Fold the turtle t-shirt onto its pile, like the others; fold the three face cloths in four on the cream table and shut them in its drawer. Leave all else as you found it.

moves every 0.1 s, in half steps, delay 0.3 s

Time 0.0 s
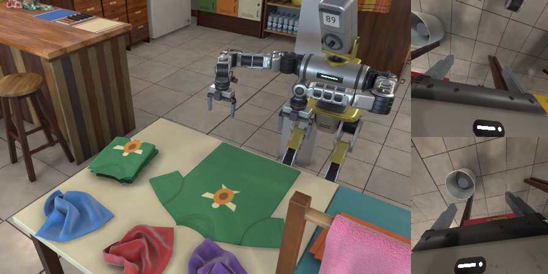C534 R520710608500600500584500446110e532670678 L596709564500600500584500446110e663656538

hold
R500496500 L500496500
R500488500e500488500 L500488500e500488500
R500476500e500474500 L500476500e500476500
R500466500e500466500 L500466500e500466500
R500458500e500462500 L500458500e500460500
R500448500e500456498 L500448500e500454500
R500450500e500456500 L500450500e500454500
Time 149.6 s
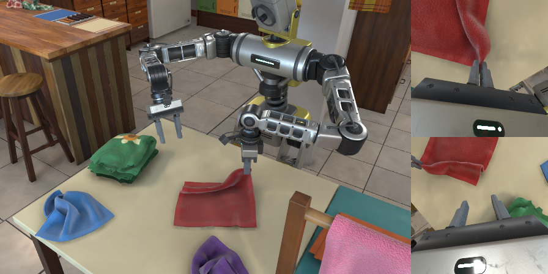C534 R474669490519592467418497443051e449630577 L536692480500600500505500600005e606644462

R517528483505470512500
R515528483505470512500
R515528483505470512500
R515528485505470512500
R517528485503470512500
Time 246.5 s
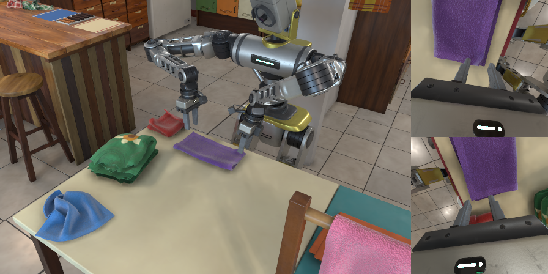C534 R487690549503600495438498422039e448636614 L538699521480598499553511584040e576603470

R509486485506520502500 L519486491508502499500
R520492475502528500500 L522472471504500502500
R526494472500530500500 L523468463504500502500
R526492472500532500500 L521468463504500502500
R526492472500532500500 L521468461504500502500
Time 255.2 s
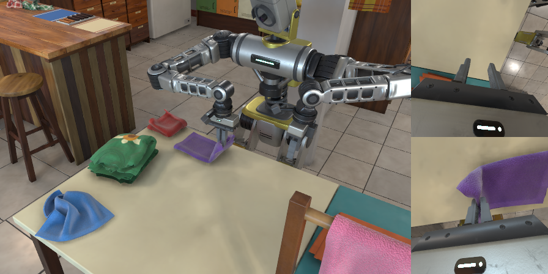C534 R516689519503600498416504554007e456641565 L570668474492600505554500584040e646605471

R473492518493500487500
R471492518491500487500
R471492518491500485500
R473494518493500485500
R473502516493500487500
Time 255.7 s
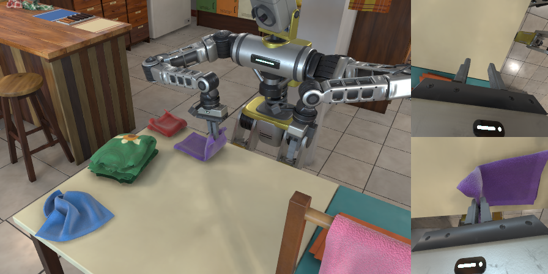C534 R508685524514599491417517553007e450640582 L570668474492600505554500584040e646605471

R475510516493500487500
R475512514491500487500
R475512516491500485500
R475512516491500485500
R475512514491500487500
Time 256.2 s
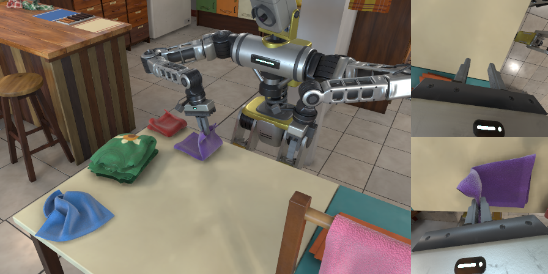C534 R501686528526595483420531551007e447640600 L570668474492600505554500584040e646605471

R479512513491500487500
R483514511491500485500
R483516509491500485500
R483514509491500485500
R483514511491500485500
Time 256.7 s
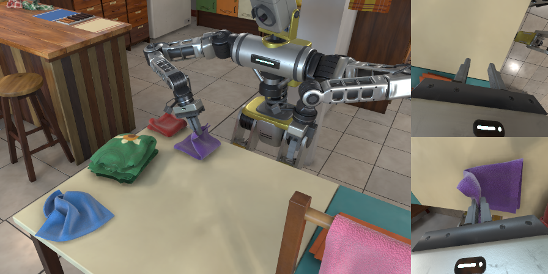C534 R495689532538589475425545548006e449639615 L570668474492600505554500584040e646605471

R485516511491500485500
R485518509491500483500
R485520509489500483500
R485522509489500483500
R487520509489500483500
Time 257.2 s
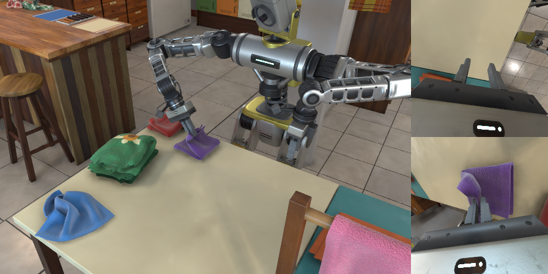C534 R490693535550581468432559543006e451638624 L570668474492600505554500584040e646605471

R490512505493502489500
R496504502
hold
hold
R504496498500498500510
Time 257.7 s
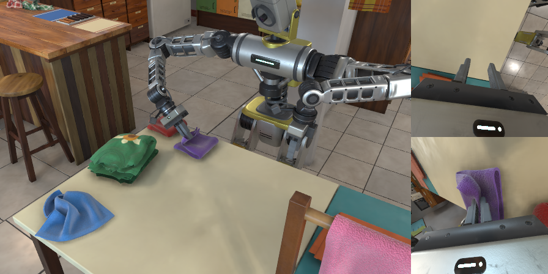C534 R487698537559571461441571539006e452638627 L570668474492600505554500584040e646605471

R506494496500498500519
R508492495
R508492497500500500510
R506492496
R506492496500500498509
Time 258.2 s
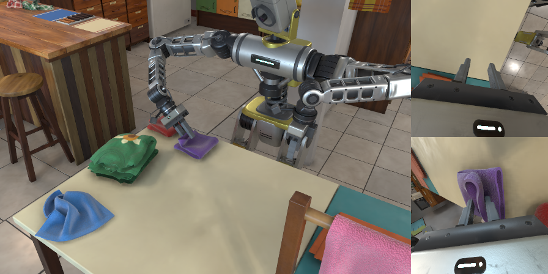C534 R488697537559571462440570538025e452638627 L570668474492600505554500584040e646605471

R506492494
R506494494500500500500
R504496498
hold
hold
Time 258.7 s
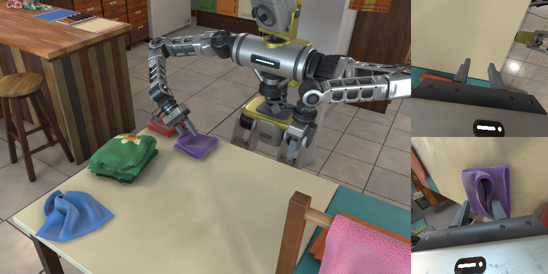C534 R490695535560571462440571538044e452638626 L570668474492600505554500584040e646605471

hold
R490498505
R481494511
R479494515
R477496514
R477496514
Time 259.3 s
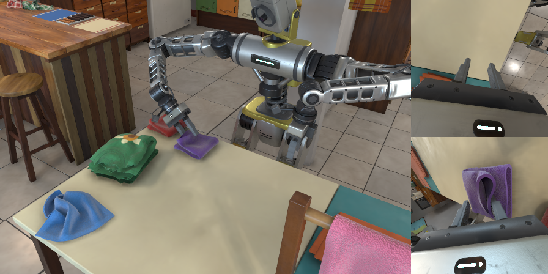C534 R488694536559571462440571538044e452637627 L570668474492600505554500584040e646605471

R477494514
R473490518504500506500
R469486520507500513500
R467482520509500513500
R471484520507500513500
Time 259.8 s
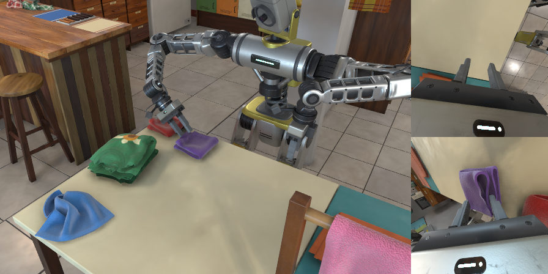C534 R482693541559571462440570539044e453633631 L570668474492600505554500584040e646605471

R481492513505502508500
hold
hold
hold
hold
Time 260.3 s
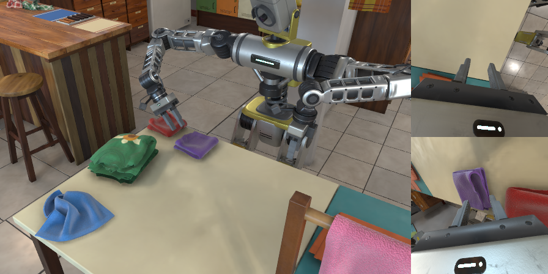C534 R475689545551579467434561543044e454630634 L570668474492600505554500584040e646605471

R500490496502496504500 L486500477494488504500
R500482494503492510500 L471500454489474507500
R498480494505492512500 L468500448489470507500
R498480496507492511500 L470500448489472507500
R500480496507492511500 L470500448489472509500
R500480494505492512500 L468500448489470509500e476488492
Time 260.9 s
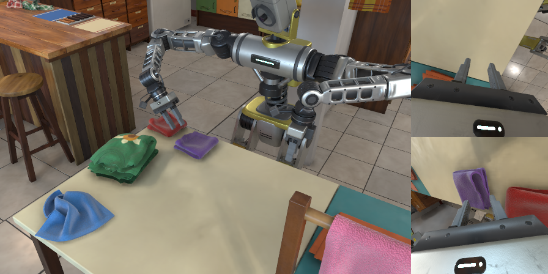C534 R475687544548582470429557542044e453631632 L566668468489599499543506590040e643604470

R498480494505492512500 L470500448489470509500e474486492
R498480494507492513500 L470500448489472507500
R498480494507492513500 L470500448489472507500
R498480494505492510500 L470500448487472509500
R498480496505492510500 L472498448487472509500
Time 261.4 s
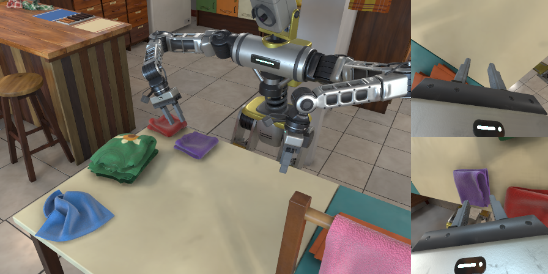C534 R475681543541589479420546539044e451632626 L558668453483597485515517597040e636601467

R498480494507492513500 L471500450489472509514
R503482490505494512500 L471502454493472516500
R505486488503494512500 L473504458496474522500e486506495
R507488488503494512500 L475504460496474524500e492504497
R509488489503494512500e492492469 L473504460496474524500
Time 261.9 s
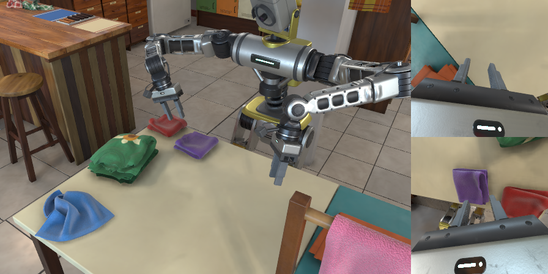C534 R474675541531594487413534536044e449633619 L549668439481594471487527595054e629601465

R507488488505494512500e492490469 L473504460498474524500
R507486488505494512500e494498466 L475504460498476524500
R509488489503494512500 L475504458496476524500
R509488489503494512500 L475504458496474524500
R507486488503492512500 L475504460496474524500
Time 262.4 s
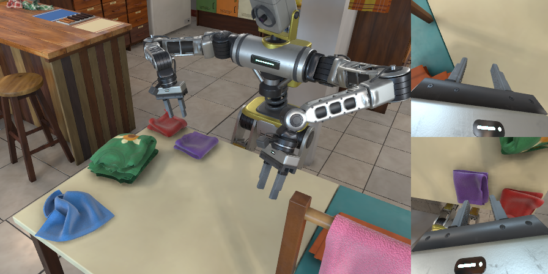C534 R476672538520598492408522531044e447632610 L541669427469587462457522588054e626603464

R507488486505492512500 L475504460498474524500
R507488486505494512500 L475504458498474522500
R507488488503494512500 L475504458496476522500
R507486488503494512500 L475504460496476524500
R507488488503494510500e500484470 L479502462496476522500
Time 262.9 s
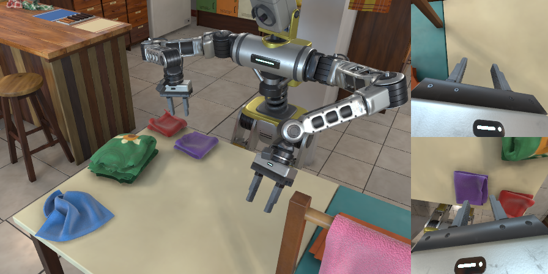C534 R478668534509600497404509526044e446631599 L534670416461579452433512573054e622608462

R505492492502496506500 L488502477497486514500
L496500494
hold
L500500500500500500500
B500500499
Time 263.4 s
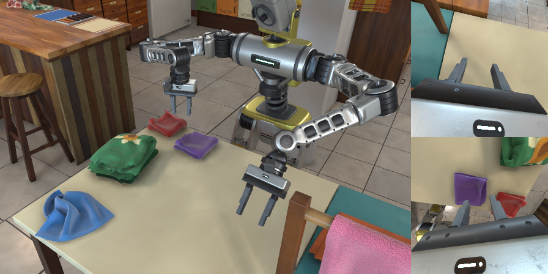C534 R480665532500600499402500521044e446629593 L529671407458571443420501560054e618611460

B500500493
B500500480
B500500466
R498500502 L498500502 B500500453
L496500502 B500500443
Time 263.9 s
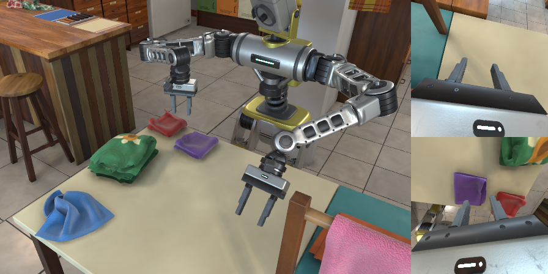C534 R479665533500600499403500523044e446629597 L526671408457570444421500561054e614611459

B500500436
R500500502500502500500 B500500431
B500500428
B500500429
B500500433
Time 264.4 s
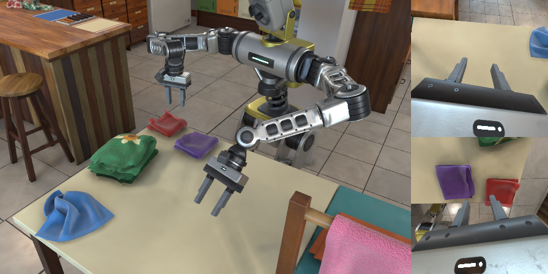C534 R472665554500600499410500543044e454629625 L492671421446570454435500576054e587611453

B500500440
B500500449
R500500498 B500500460
L502500498 B500500473
B500500487
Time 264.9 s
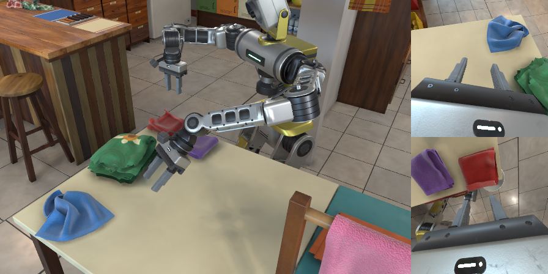C534 R469665580500600499424500565044e469629652 L455671447436571469457501590054e556611453

R500500498502498500500 L502500496
hold
R500500498500500500500
hold
hold
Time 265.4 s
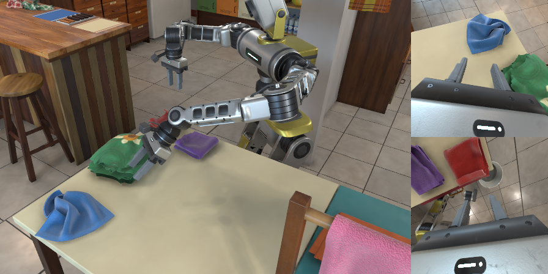C534 R470665587500600500428500569044e473629656 L447671455434570473463501593054e550611454

hold
L483518489
L466536476502500502500
L458544471504502502500
L460542471
L460540473502500502500
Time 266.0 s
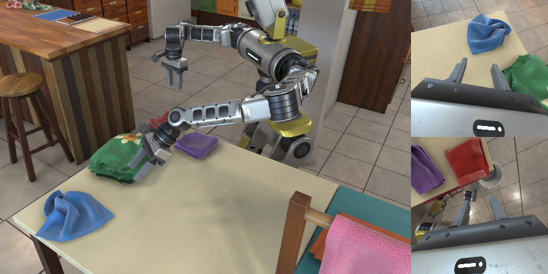C534 R470665587500600500428500569044e473629656 L444674453434570473463500593054e547614455

L460540473502500502500
L460540473502502502500
L460540471502502502500
L460540471502502502500
L460540473502500502500
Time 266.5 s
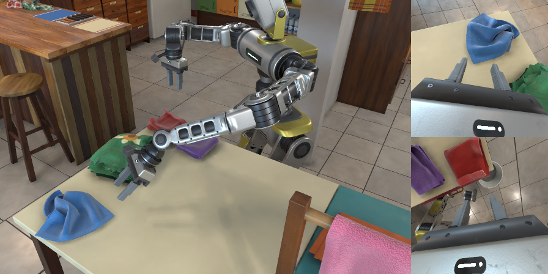C534 R470665587500600500428500569044e473629656 L433686445433570476464497593054e536623461

L473534482502500502500
L486526493
L490520495
L490522497
L488520495498500502500
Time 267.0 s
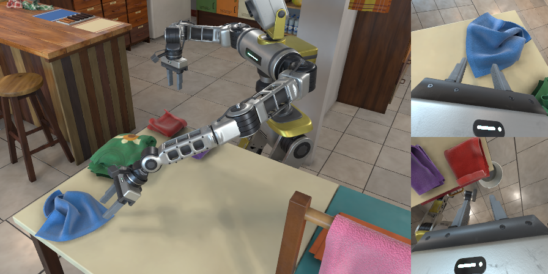C534 R470665587500600500428500569044e473629656 L424696439432570478465495594054e527637471

L492520497
L498516500500500500500
hold
hold
hold
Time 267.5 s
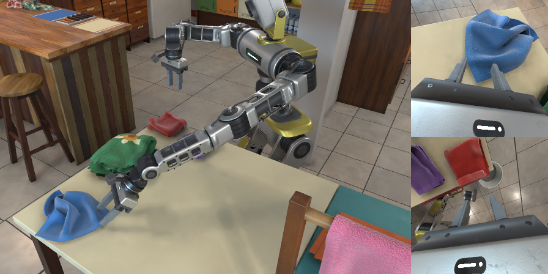C534 R470665587500600500428500569044e473629656 L422702438431569478465495594054e522643481

L498502500
L500504500
hold
hold
hold
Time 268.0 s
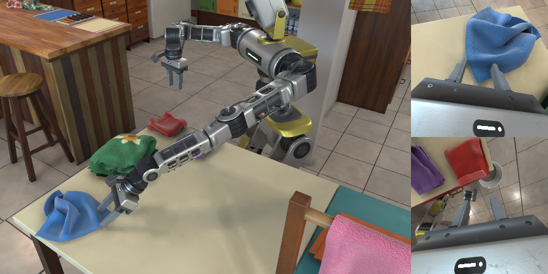C534 R470665587500600500428500569044e473629656 L422702438431569478465495594054e521644483

L500500500
hold
hold
L496496496498498504500
L498496498495498510500
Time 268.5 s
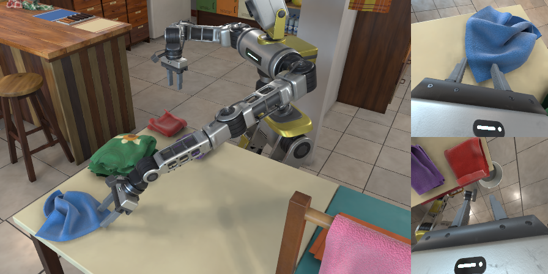C534 R470665587500600500428500569044e473629656 L422703438431569478465495594054e521644482

L502498502495498512500
L506502502497500510500
hold
L500500502500500502500
hold
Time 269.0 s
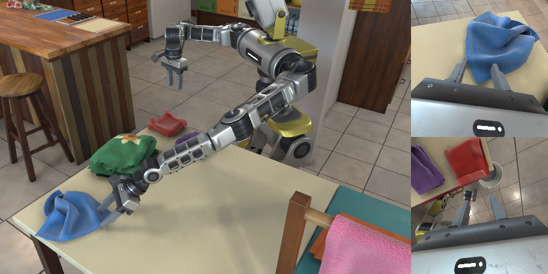C534 R470665586500600500428500569044e473629656 L422702438427563475464495593054e526642475

hold
hold
L498500500
L498502500
L496504500
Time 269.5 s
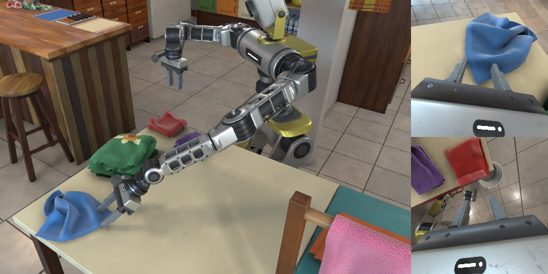C534 R470665587500600500428500569044e473629656 L422702438426562475465495593054e526642474

L496504500
L496504500
L496504498500500500495
L496506500
L496506504500500500496
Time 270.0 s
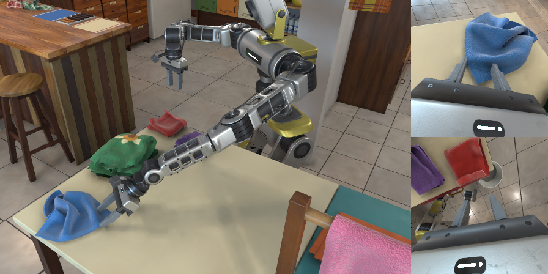C534 R470665587500600500428500569044e473629656 L421703438426562475465495593054e525644477

hold
L498504506500500500496
L497506508
L496506506500502498497
L498506506
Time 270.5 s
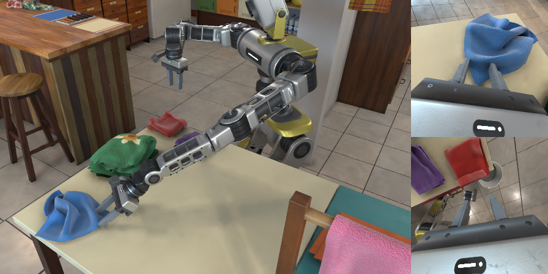C534 R470665587500600500428500569044e473629656 L420703438426562475464495593041e524645479

L498506506500500498496
L498506506
L498506506500500500496
L498508506
L498508504500500498497
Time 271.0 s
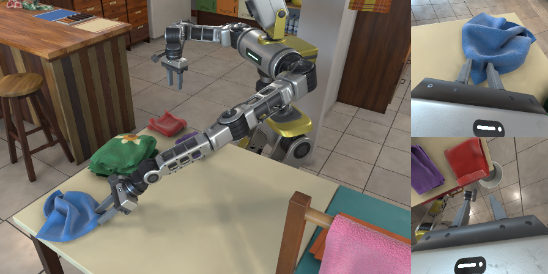C534 R470665587500600500428500569044e473629656 L419703440426562475464495593034e522645481

L498508506
L500508506498500498495
L500508506
L500510506500500498497
L497510508
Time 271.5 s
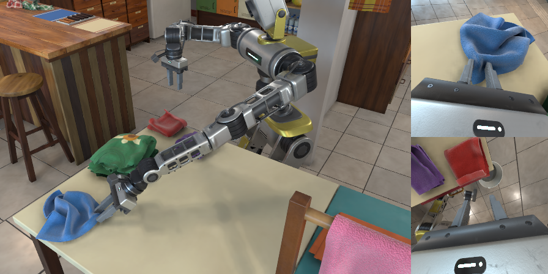C534 R470665587500600500428500569044e473629656 L418703441426562475464495593022e522645482

L500510506500502498496
L499510508
L500510506500500498496
L499510508
L499510508502500498494
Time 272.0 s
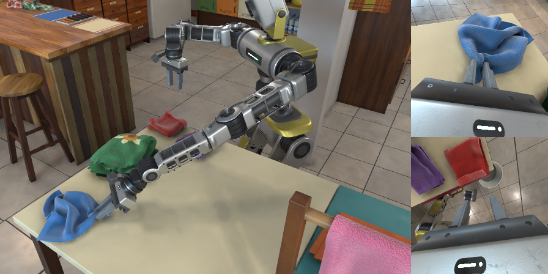C534 R470665587500600500428500569044e473629656 L418703441425562475465495593015e521645483

L499510510502500498494
L499510510
L497510508
hold
L500512506500502496490
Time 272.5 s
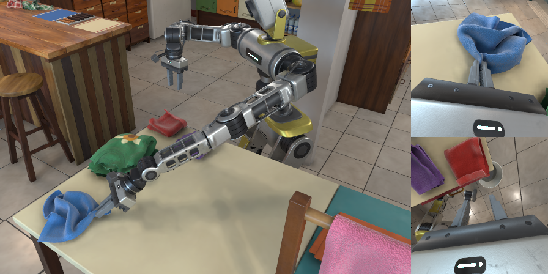C534 R470665587500600500428500569044e473629656 L417703442425561475464495593005e521645483

L502512504
hold
hold
hold
R499500490498496502500 L500494502500500498500
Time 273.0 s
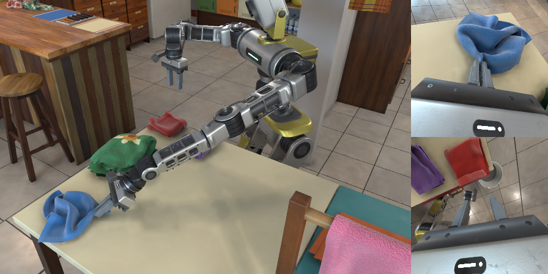C534 R470665587500600500428500569044e473629656 L417703443425562475465495593004e520646485

R497502482494490506500 L512488503
R499500480494488506500 L520484499502500498500
R501500482494490506500 L524484500
R500500478491488507500 L520474501502500498500
R498502468487482509500 L528462500500502496500
R499502458483478511500 L538450499502502494500
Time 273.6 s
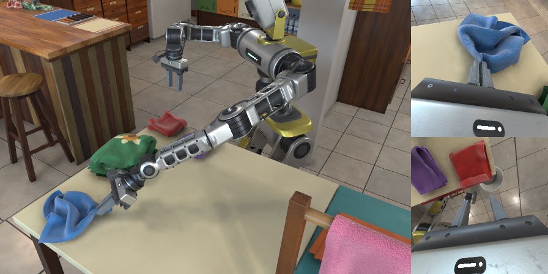C534 R470665583497600496423500564044e472629655 L420700443426563476465495593004e525638474

R501502456479478513500 L542444499503500490500
R503500460475482510500 L544442501503500488500
R501500462473484510500 L544440503503500486500
R501500462475482510500 L542440503503500486500
R503500462475482510500 L542440503503500486500
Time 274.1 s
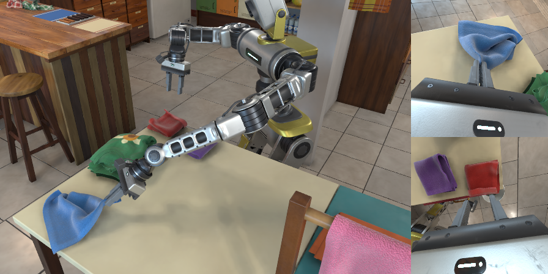C534 R470666573489597479413501550044e472632654 L429688443430567477465496594004e536623462

R503500462473482510500 L542442503503502484500e531456486
R503500462473482510500 L542440503503502484500e529456490
R503500462475482510500 L542440503503500486500
R503500462475484510500 L544442501503500486500
R503498462473484508500 L542442505503502484500
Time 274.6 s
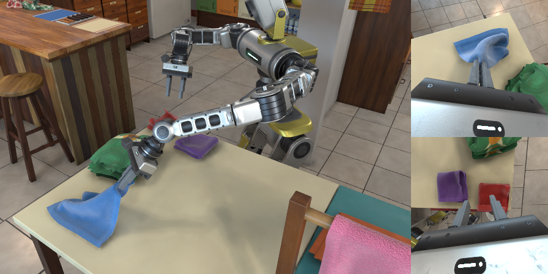C534 R470666562485588454406502534044e475636658 L441671443439576479465498594004e545611456

R501498462476486506500 L539440517505502482500
R499498464478488502500 L538440529506500478500
R501498464478488502500 L538442533508500476500
R501498464476488502500 L536442535508500478500
R501498464476488500500 L536442535508500478500
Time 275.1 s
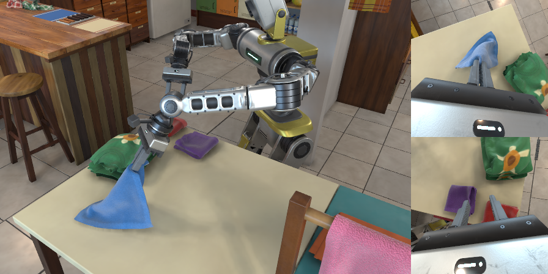C534 R471665552488573433402500519044e477642659 L453655446451585482465499594004e552602455

R501498464478488500500 L538442535510500479500
R500498466478488502500 L538440535510500479500
R500498466476488502500 L538440535508500476500
R500498466476490500500e501514490 L536442535508500476500
R500498466478490500500e499514486 L536442535508500478500e490464525
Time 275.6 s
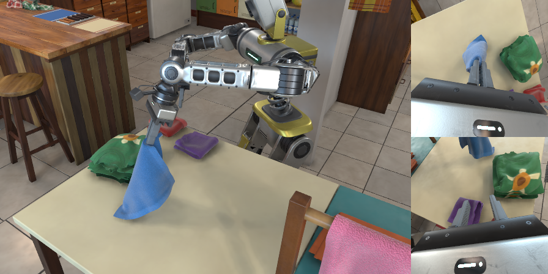C534 R471665541495557418400502507044e478648657 L464639455469594489465499594004e552594458

R500496466478488502500 L538440533508500478500
R502498470480488503500 L536444531507500480500
R501500482488494501500 L519468519505500488500
hold
L500502500
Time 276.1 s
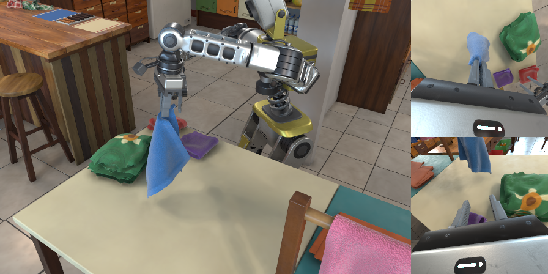C534 R471664532504537407400500495044e478653653 L474622464489599496465500594004e550585464

hold
hold
L500500498
hold
hold
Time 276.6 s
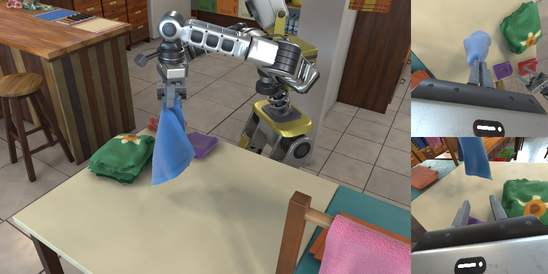C534 R471664531506534406400500494044e478653653 L476620466492600498465500594004e549585465

hold
B500500502
B498500511
B495500524
B493500538
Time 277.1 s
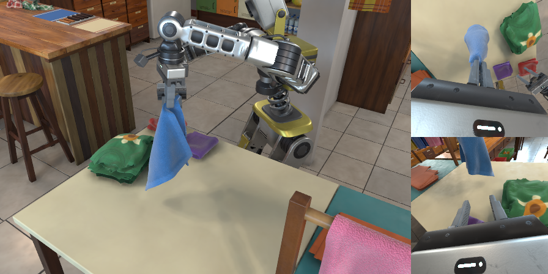C534 R471664531506534406400500494044e478653653 L476620465492600498465500594004e550585465

R502498498 L504500498 B491500550
L502500498 B489499559
R500500498 B487499566
L502498500 B486499570
B486499572
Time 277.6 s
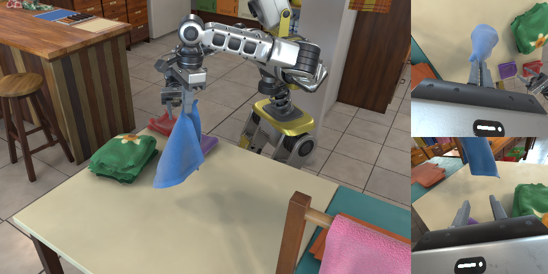C534 R481664519518534408402500480044e471653639 L495620455493600497453500588004e571585464

B487499571
R500500500 B488499566
B489499559
B491500550
L498500502 B493500538
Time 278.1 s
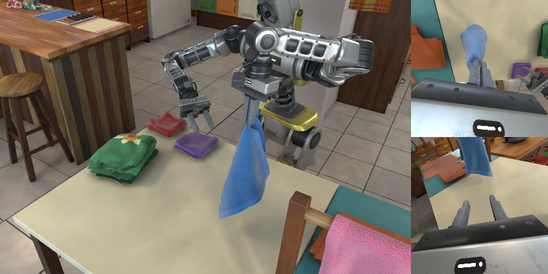C534 R506664500542534416411500455044e464653613 L537620442494600495431500572004e608585472

R498500502 B495500525
B498500512
L496498500
L496500500
hold
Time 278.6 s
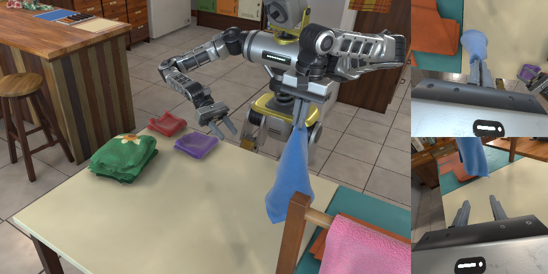C534 R523664493554534424419500442044e464653600 L562620441495600494421500561004e624585479

hold
hold
R498500500 L500500498
hold
L500500500
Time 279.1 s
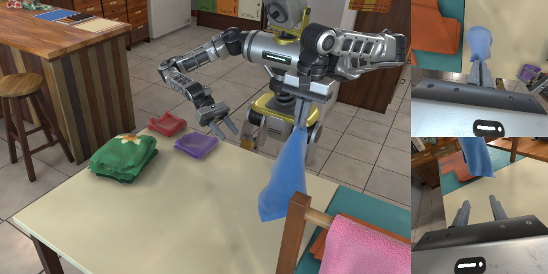C534 R522664493555534424419500442044e464653601 L561620441495600494421500561004e624585479

hold
hold
hold
hold
hold
